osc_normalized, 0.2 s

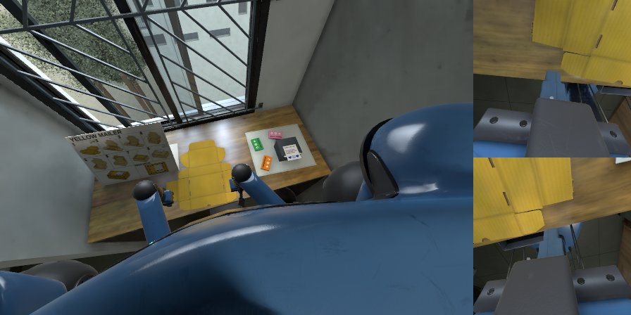R 290 -103 90, 0 0 -100, -12 -99 0, 0. L 331 240 90, -1 0 -100, -12 -99 0, 0. Base. Camera 90 -19 881, 42 -14 -89, -31 -95 0

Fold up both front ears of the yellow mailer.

[0.002, 0.001, -0.052, 0.000, 0.000, 0.000, 1.00, 0.001, 0.000, -0.053, 0.000, 0.000, 0.000, 0.99, 0.000, 0.000, 0.000]
